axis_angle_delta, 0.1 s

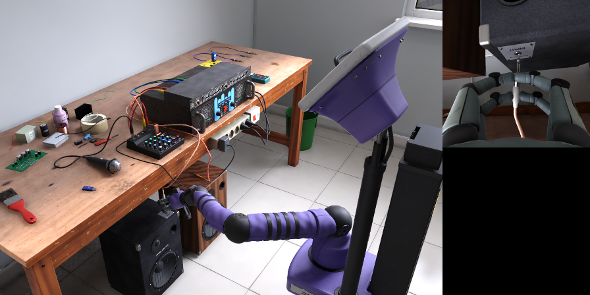R 793 102 452, 84 -6 -54, 12 99 6, 0, tips 18 -8 130, 18 5 130, -18 12 130, -18 -13 131. Camera -245 1186 1613, 48 -71 -51, -83 -55 -1

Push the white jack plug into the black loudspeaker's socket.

position: 0.3 -0.2 -0.2; rotation: 0.99 0.13 -0.08 0.7; thumb: 0.0 0.1 0.0; index: 0.0 -0.3 -0.2; middle: 0.0 -0.3 -0.1; ring: 0.0 0.3 -0.2
